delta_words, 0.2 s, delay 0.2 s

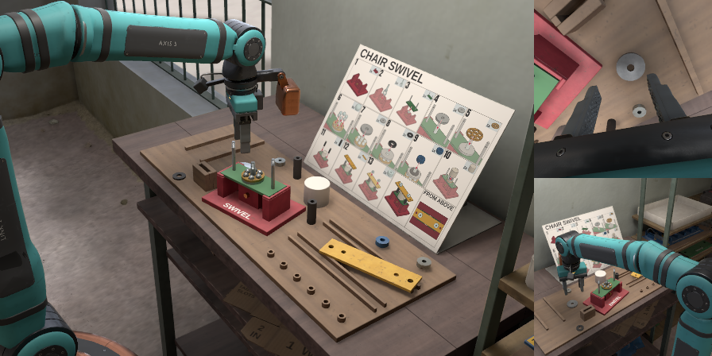R -52 665 1258, 1 100 0, -24 0 97, 57. Camera 757, 0 52 86, 100 0 0

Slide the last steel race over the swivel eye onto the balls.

R left 1 down 39 away 11 ccw 6
